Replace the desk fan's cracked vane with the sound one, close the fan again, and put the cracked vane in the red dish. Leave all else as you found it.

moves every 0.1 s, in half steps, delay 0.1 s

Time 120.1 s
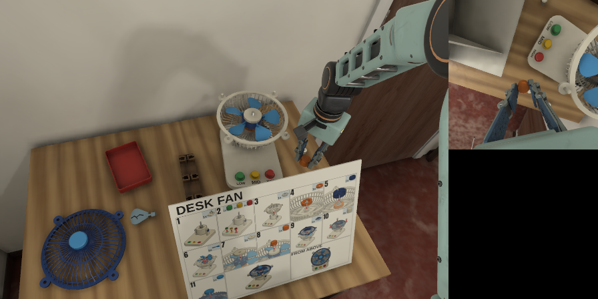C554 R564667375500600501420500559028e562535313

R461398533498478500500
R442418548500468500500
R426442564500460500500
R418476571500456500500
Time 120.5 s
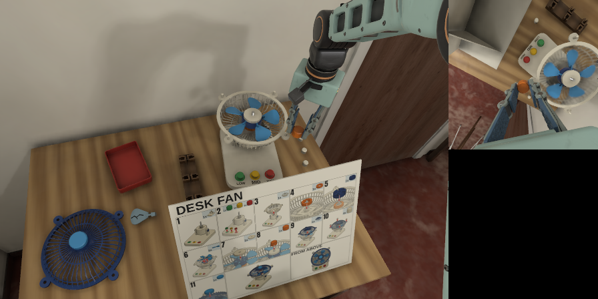C554 R552649385500600500408500539028e559533311

R414502573500454500500
R412514573500452502500
R416520569502454502500
R442526548502468502500
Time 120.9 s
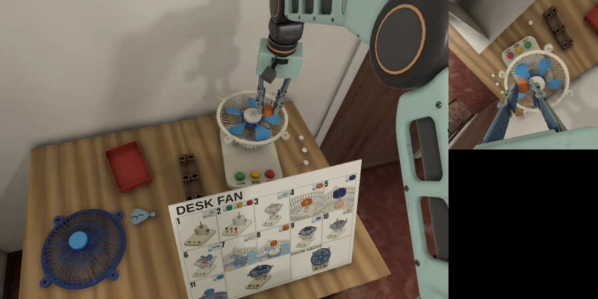C554 R533650400500600499400501505028e552549321

R467528527502482502500
R490518512
hold
hold
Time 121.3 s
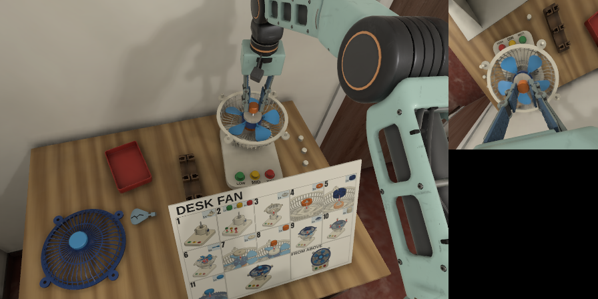C554 R529654404500600500400500497028e551555324

R500500500
R500502500
R500510500
R502518498500500498500
